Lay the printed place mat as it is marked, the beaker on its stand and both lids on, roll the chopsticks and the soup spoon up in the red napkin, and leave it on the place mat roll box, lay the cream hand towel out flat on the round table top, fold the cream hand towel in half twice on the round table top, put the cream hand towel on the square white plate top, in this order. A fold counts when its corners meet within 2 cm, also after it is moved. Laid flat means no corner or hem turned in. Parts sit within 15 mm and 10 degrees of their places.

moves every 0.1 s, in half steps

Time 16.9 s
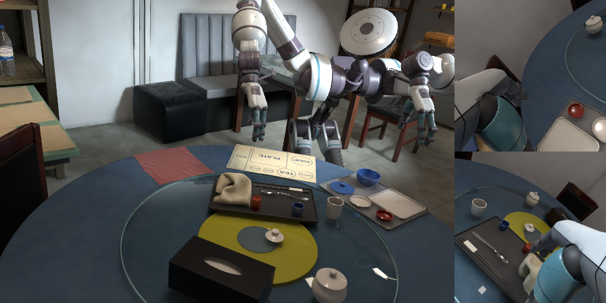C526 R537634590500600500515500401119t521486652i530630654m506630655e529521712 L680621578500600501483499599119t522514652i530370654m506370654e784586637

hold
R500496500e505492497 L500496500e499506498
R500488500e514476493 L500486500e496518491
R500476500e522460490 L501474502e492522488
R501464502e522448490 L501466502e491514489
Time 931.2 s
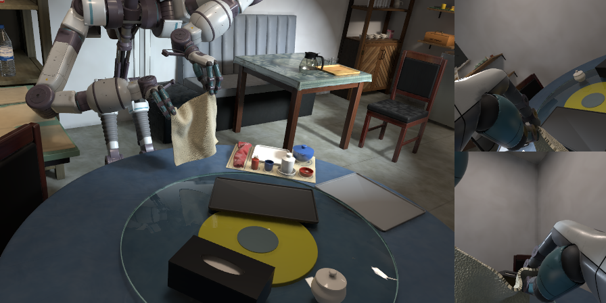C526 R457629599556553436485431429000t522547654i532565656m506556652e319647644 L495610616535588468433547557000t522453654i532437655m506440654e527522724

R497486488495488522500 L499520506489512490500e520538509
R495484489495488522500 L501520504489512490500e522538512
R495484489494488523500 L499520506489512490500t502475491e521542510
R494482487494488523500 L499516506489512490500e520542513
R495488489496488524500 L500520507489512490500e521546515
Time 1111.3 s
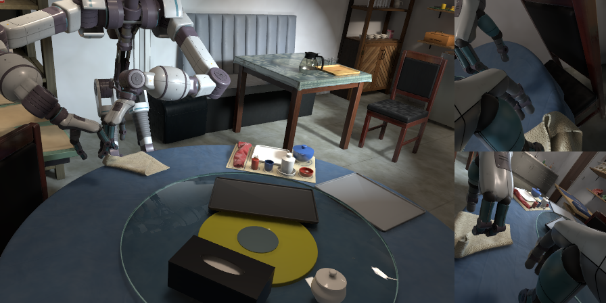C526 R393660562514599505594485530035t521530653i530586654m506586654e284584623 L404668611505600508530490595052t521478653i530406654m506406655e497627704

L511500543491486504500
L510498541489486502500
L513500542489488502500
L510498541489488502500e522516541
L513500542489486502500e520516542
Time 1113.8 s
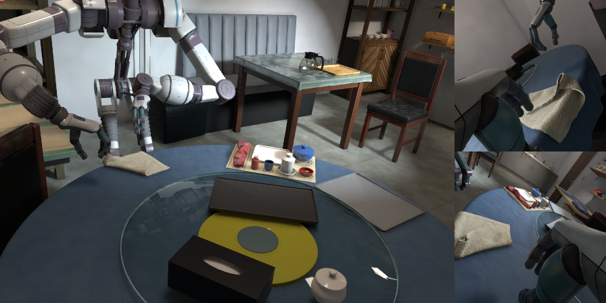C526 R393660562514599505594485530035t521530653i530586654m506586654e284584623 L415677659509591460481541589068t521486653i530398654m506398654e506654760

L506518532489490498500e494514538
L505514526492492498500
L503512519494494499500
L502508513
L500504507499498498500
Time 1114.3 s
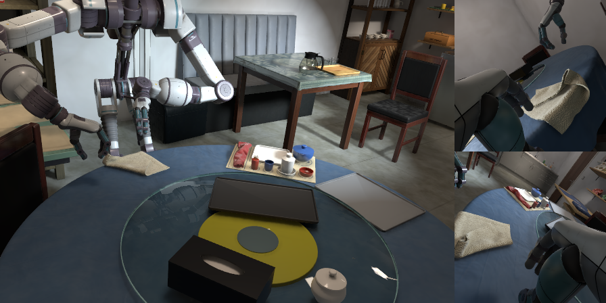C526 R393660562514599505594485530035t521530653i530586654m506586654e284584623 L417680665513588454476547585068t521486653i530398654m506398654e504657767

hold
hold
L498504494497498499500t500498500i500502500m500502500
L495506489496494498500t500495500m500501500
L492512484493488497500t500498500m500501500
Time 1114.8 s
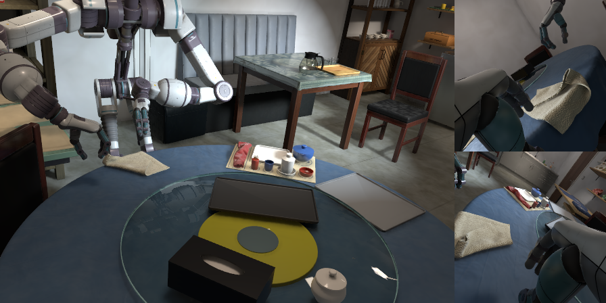C526 R393660562514599505594485530035t521530653i530586654m506586654e284584623 L416681664515587453475549583065t521484653i530399654m506399654e503658767

L491514479492484495500m500501500
L490516478490484495500t500501500
L489514476490484495500
L489516476490484495500e456524476
L490516478491484494500
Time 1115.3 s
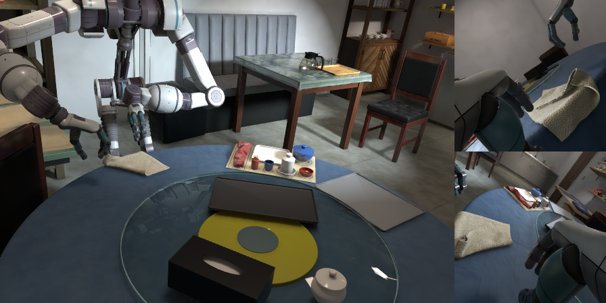C526 R393660562514599505594485530035t521530653i530586654m506586654e284584623 L414684658525582449466557575064t521484653i530400654m506400654e492665763

L490516478491484494500
L487514477491482494500
L489514476490482495500
L489514476490484495500
L490516478490484495500
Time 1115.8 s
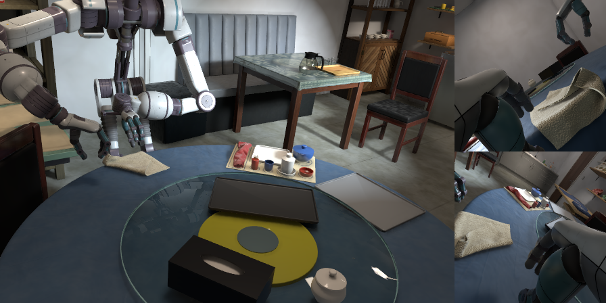C526 R393660562514599505594485530035t521530653i530586654m506586654e284584623 L413688652536577447458564564064t521484653i530400654m506400654e480670758

L489516476491484494500e445522493
L489516476491484494500e440522499
L490514478491486494500e442520502
L492514481492488495500
L498514482
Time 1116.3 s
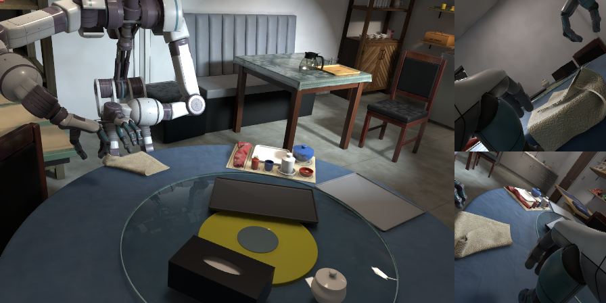C526 R392660562514599505594485530035t521530653i530586654m506586654e284584623 L410691646547570447454571553064t521484653i530400654m506400654e466675757

L502512484
L503510486
L502510489
L502512489
L502512489
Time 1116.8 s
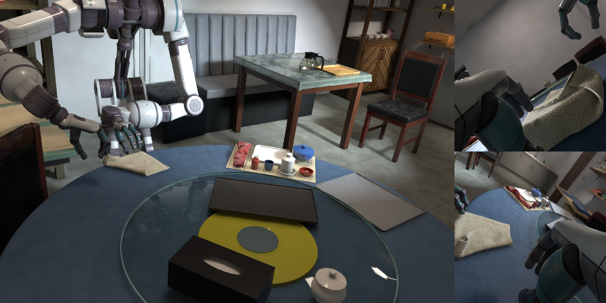C526 R393660562514599505594485530035t521530653i530586654m506586654e284584623 L411694643548570447454571552064t521484653i530400654m506400654e465675755

L502512489
L503512491
L503512493
L501512497
L500510500
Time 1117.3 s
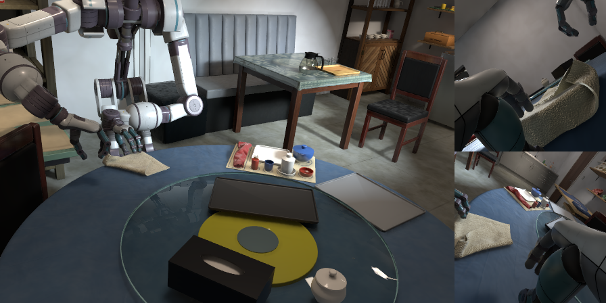C526 R393660562514599505594485530035t521530653i530586654m506586654e284584623 L412697641548570447454571552064t521484653i530400654m506400654e464676755

L500510500
L502508499
L503506498
L507502496e505498492
L509502492e506496491
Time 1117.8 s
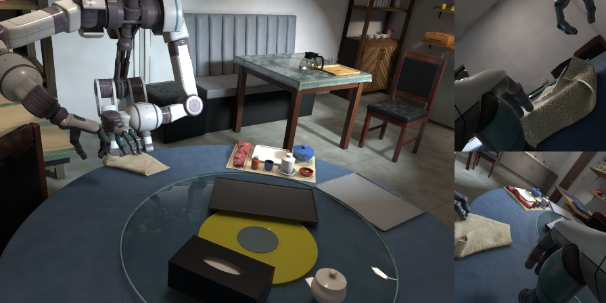C526 R393660562514599505594485530035t521530653i530586654m506586654e284584623 L412699641548570447454571552064t521484653i530400654m506400654e464676755

L511500491e507496493
L511500491
L511500491
L511500491
L511500491
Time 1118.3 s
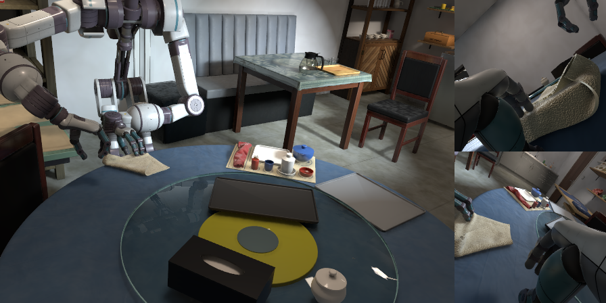C526 R393660562514599505594485530035t521530653i530586654m506586654e284584623 L415699638548570447454571552064t521484653i530400654m506400654e466675754

L511500491
L509500492m501500500
L507502493
L507502496
hold
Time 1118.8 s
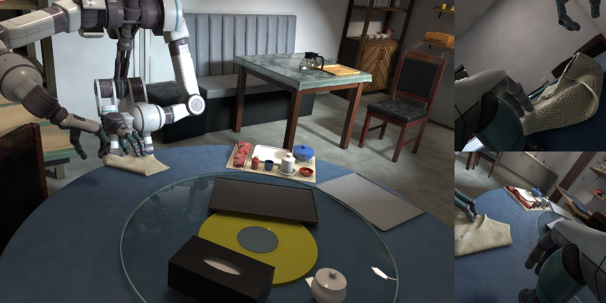C526 R393660562514599505594485530035t521530653i530586654m506586654e284584623 L417699636548570447454572552064t521484653i530400654m506400654e467674753

L502500499i499500501
Lm499500500
hold
Li500501500
L500498500
L501490502
L503484501
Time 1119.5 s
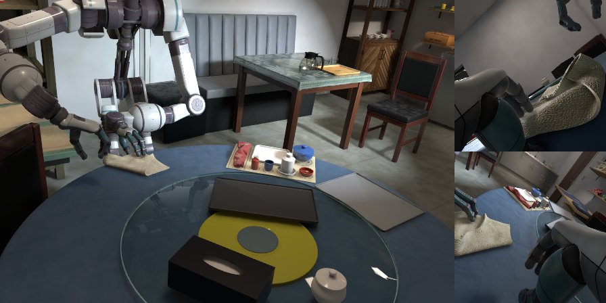C526 R393660562514599505594485530035t521530653i530586654m506586654e284584623 L417698637548570447454571552064t521484653i529400655m506400654e467674753

L502482499
L502486499t500498500i501503499m500503500e505498492
L498492501t500496500m500501500e503498493
L498494501t500499500i500501500m500501500
L497496502t500497500i500502500m500503500
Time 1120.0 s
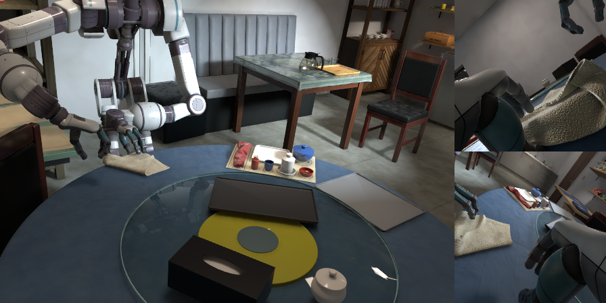C526 R393660562514599505594485530035t521530653i530586654m506586654e284584623 L417695636548570447454571553059t521482653i530403655m506401654e468674752

L498496504t500496500i500505500m500505500
L498496504m500505500
L498496504t500496500i500505500m500505500
L498496504t500496500m500504500
L497496502i500504500m500505500
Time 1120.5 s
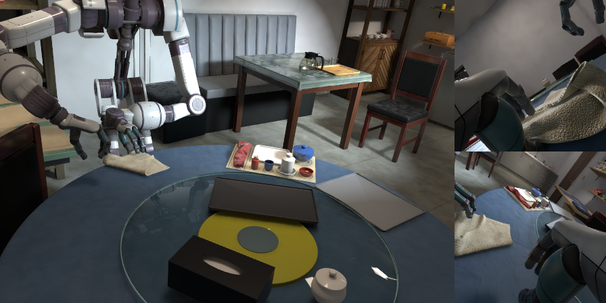C526 R393660562514599505594485530035t521530653i530586654m506586654e284584623 L417694637548570447454571553046t522476653i530410654m506409654e468674753

L497494502t500496500
Lt500496500i500504500m500504500
L498496504t500496500m500503500
L498496504t500496500i500504500m500504500
L498494504t500496500i500503500m500503500
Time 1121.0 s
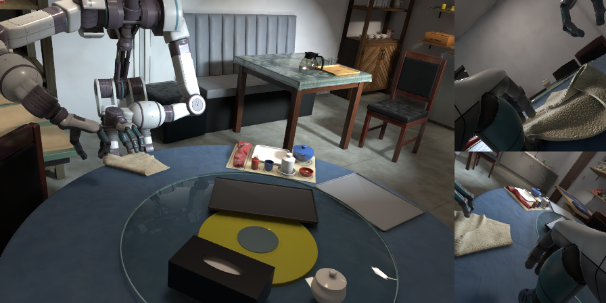C526 R393660562514599505594485530035t521530653i530586654m506586654e284584623 L416693638548570447454571553035t522471653i530415654m506415654e467674753

L497494502t500496500i500504500m500505500
L497496502t500496500i500503500
L497496502t499496500i500504500m500505500
L499496503t499496500i500504500m500503500
L499494503t500496500i500504500m500504500
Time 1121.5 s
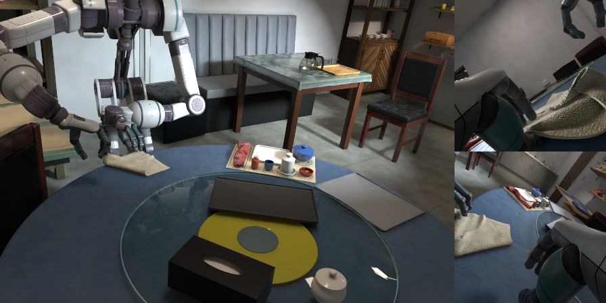C526 R393660562514599505594485530035t521530653i530586654m506586654e284584623 L415691639548570447454571553023t521465653i530421654m506421654e467674753

L499496503t500496500i500504500
L497496502t500495500i500504500m500504500
L497498502t500495500
L497498502t500495498i500503499m500502499
L498498501t500499500i500501500m500501500
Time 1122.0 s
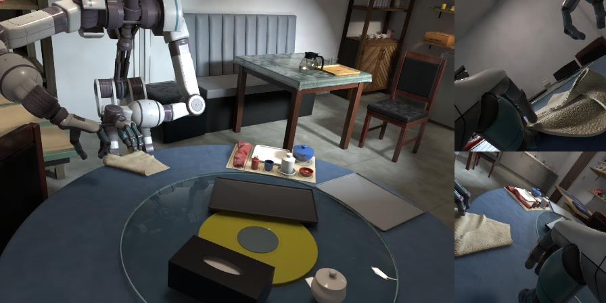C526 R393660562514599505594485530035t521530653i530586654m506586654e284584623 L415691639548570447454571553011t522457652i530426654m506426654e467674754

L498496501t500498500i500504500m500504500
L499496503
L498498504t500496500i500504500m500505500
Lt500496500i500504500m500505500
L498498501i500504500m500505500
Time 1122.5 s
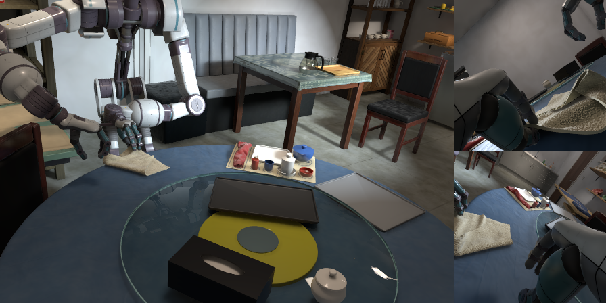C526 R393660562514599505594485530035t521530653i530586654m506586654e284584623 L414690640548570447454571553003t522455653i530431655m506431654e467675754

Lt500496500i500505500m500505500
Li500505500m500505500
Lt500495500i500506500m500505500
Lt500494500i500507499
Lt500491497i500507497m500503498
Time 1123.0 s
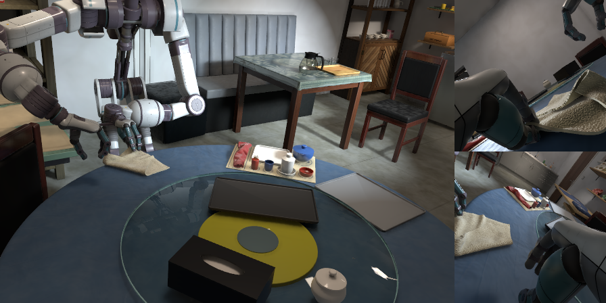C526 R393660562514599505594485530035t521530653i530586654m506586654e284584623 L414690640548570447454571553000t521455655i530434656m506437655e467675754

Lt501481494i499514495m501507497
Lt502472490i498518493m501509496
hold
Lt503472490
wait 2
L500498500
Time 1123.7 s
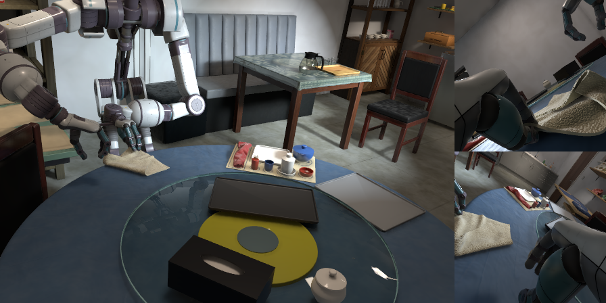C526 R393660562514599505594485530035t521530653i530586654m506586654e284584623 L414690640548570447454571553000t520454654i527436655m506439655e467675754

L502494499e505496492
L502486496
L504482495500502500500
L505480497
L507478496500502500500
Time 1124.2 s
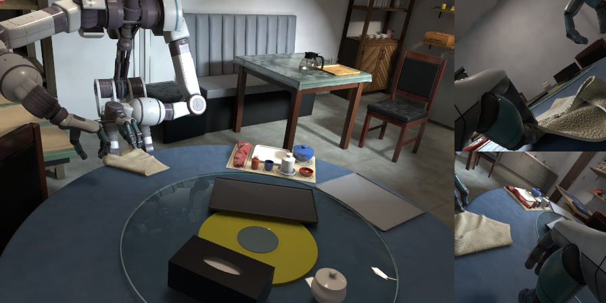C526 R393660562514599505594485530035t521530653i530586654m506586654e284584623 L415686639547570446454571553000t520454654i527436655m506439655e468674753

L506476494500504500500
L506478494
L507478496e514492493
L507476496498502501500e515492490
L508472495499504498500
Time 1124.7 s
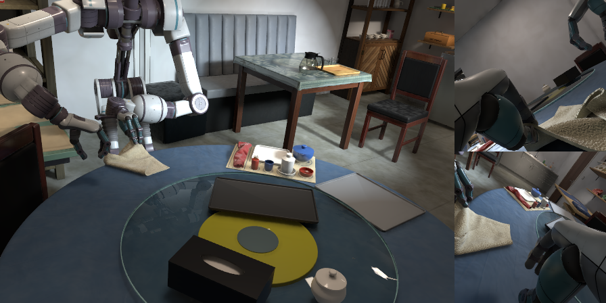C526 R393660562514599505594485530035t521530653i530586654m506586654e284584623 L416680638545570445455572554000t520454654i527436655m506439655e471672751

L508474495500506500500
L512468492500506500500
L514468493500506500500
L517466494500506500500
L517466494500506500500e529486493
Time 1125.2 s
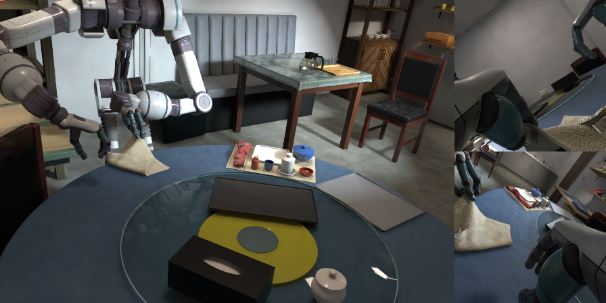C526 R393660562514599505594485530035t521530653i530586654m506586654e284584623 L419673636543570443458571556000t520454654i527436655m506439655e476670750

L517464494500506500500e529484493
L517466494500506500500e527484494
L517466494498506501500e527486497
L517466494500506500500e526486495
L517466494500506500500e526486495
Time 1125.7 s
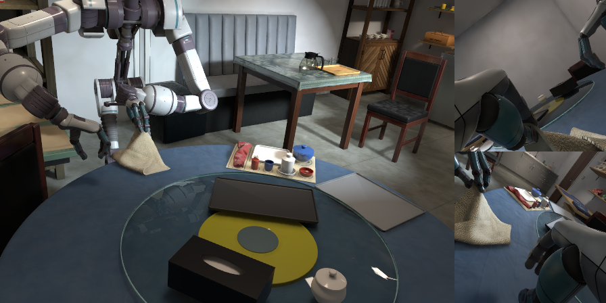C526 R393660563514599505594485530035t521530653i530586654m506586654e284584623 L424663634539570441462571559000t520454654i527436655m506439655e483666749

L519464492499506498500
L517466494499506498500
L517466494500506500500
L517466494500506500500
L517464494500506500500e529480493
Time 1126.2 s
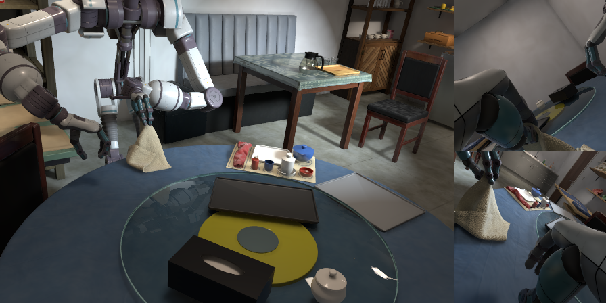C526 R393660562514599505594485530035t521530653i530586654m506586654e284584623 L428655632537570438465572560000t520454654i527436655m506439655e489663748

L517466494500506500500e528480491
L516466492500506500500e524482494
L509480496e515490497
hold
hold
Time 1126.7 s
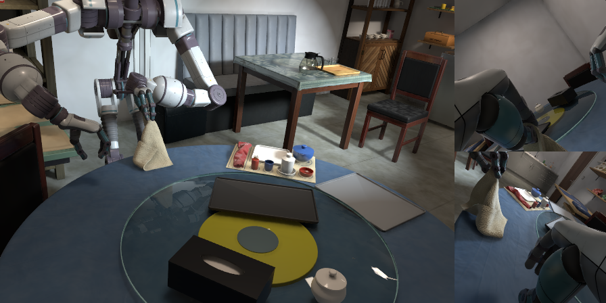C526 R393660562514599505594485530035t521530653i530586654m506586654e284584623 L431649631534570437467571562000t520454654i527436655m506439655e494659747

hold
hold
L502500499
hold
hold
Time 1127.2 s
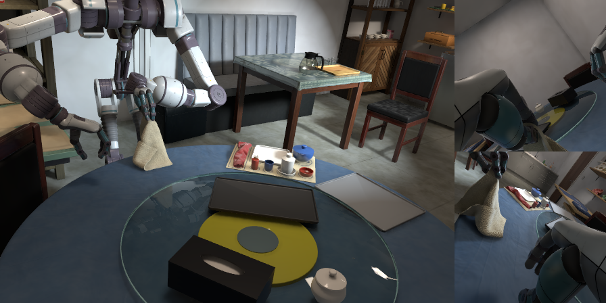C526 R393660562514599505594485530035t521530653i530586654m506586654e284584623 L431649631535570437467572561000t520454654i527436655m506439655e494659747

L508488497500502500500
L517476496500504500500
L524468496
L524470496
L527470497498502501500e528480499
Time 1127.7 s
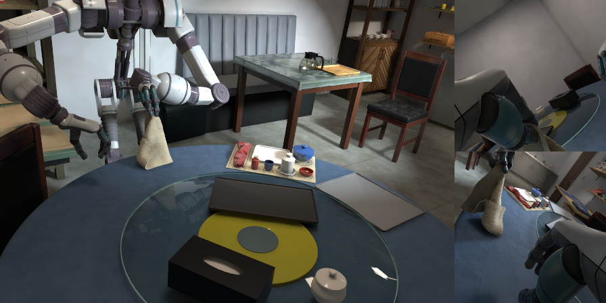C526 R393660562514599505594485530035t521530653i530586654m506586654e284584623 L435643630533570437468571562000t520454654i527436655m506439655e498657747

L528474496
L530474495500502500500
L528472496
L528472499
L528474499500502500500
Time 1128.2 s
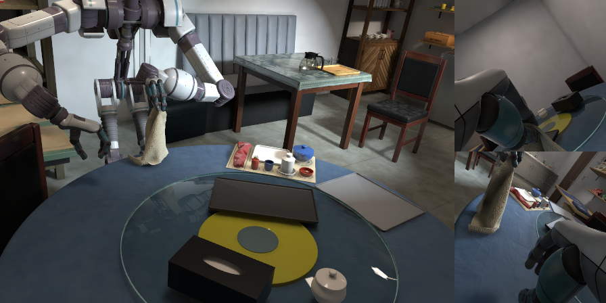C526 R393660562514599505594485530035t521530653i530586654m506586654e284584623 L442636630532570436468571562000t520454654i527436655m506439655e504652747

L527474497e527478504
L528472496e527476501
L528472496
L528474496
L528474499500502500500
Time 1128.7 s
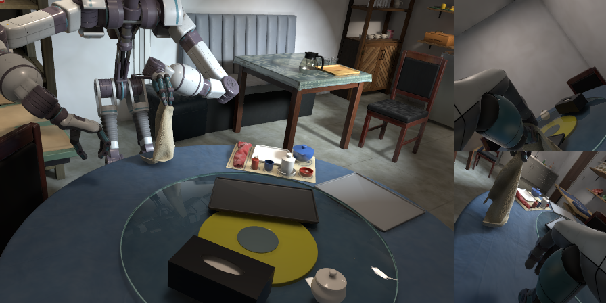C526 R393660562514599505594485530035t521530653i530586654m506586654e284584623 L449629629532570436469571563000t520454654i527436655m506439655e510647748

L529474498
L529472498
L528474496e524476504
L528472496499502498500e525474502
L527474497e525476505
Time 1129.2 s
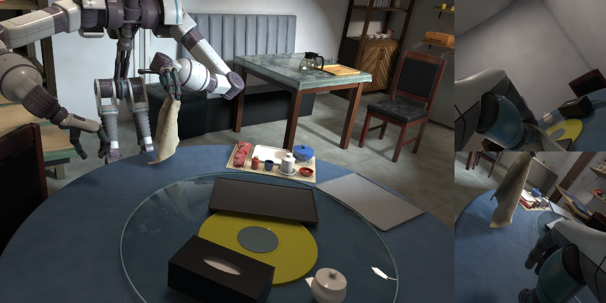C526 R393660562514599505594485530035t521530653i530586654m506586654e284584623 L456623628531570435470572563000t520454654i527436655m506439655e516641750

L528474499e520480506
L529470498e520476506
L528474496
L527474497500502500500
L527474497
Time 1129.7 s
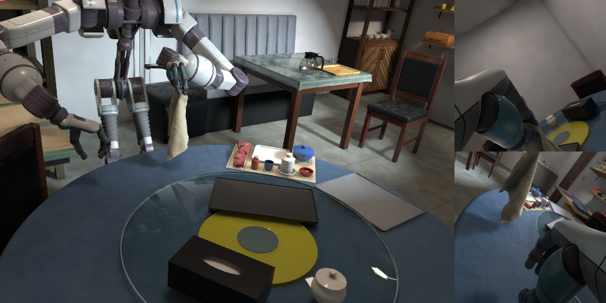C526 R393660562514599505594485530035t521530653i530586654m506586654e284584623 L464616627531570435471572563000t520454654i527436655m506439655e521636751

L525474498
L519482497
L513488498
hold
hold
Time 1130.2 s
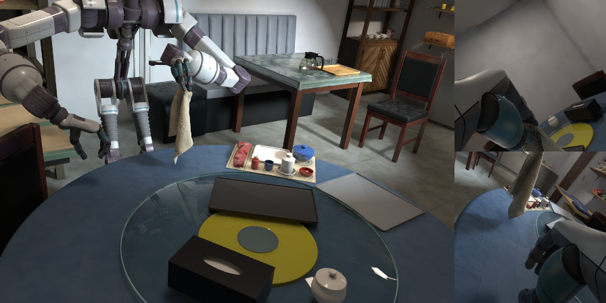C526 R393660562514599505594485530035t521530653i530586654m506586654e284584623 L467612627530570435471572563000t520454654i527436655m506439655e524633752

hold
hold
hold
hold
hold
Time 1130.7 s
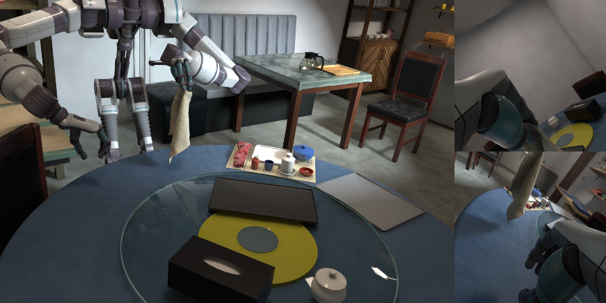C526 R393660562514599505594485530035t521530653i530586654m506586654e284584623 L467612627530570435471572563000t520454654i527436655m506439655e524633752

hold
hold
hold
hold
hold
